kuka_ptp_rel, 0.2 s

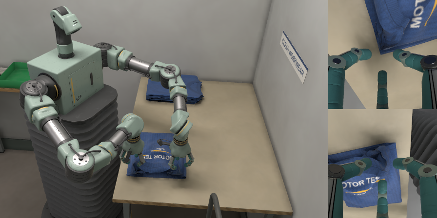R joints 73 25 -87 116 -135 104 72, 389 -35 905, -6 13 -99, -97 24 9, 42, tips 0 -29 147, 25 14 146, -25 15 146. L joints 89 7 -108 66 123 -97 42, 571 54 905, -3 14 -99, -69 71 12, 42, tips 0 29 146, 25 -15 147, -25 -14 146. Torso joints 407. Base. Camera 974 -894 1936, -38 72 -58, 87 49 4

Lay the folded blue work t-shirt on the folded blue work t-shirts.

R: GRIP(41.5)
L: PTP_REL {A1 -0.07, A2 -0.19, A3 0.04, A4 -0.38, A5 0.03, A6 -0.05, A7 -0.16}
L: GRIP(42.0)
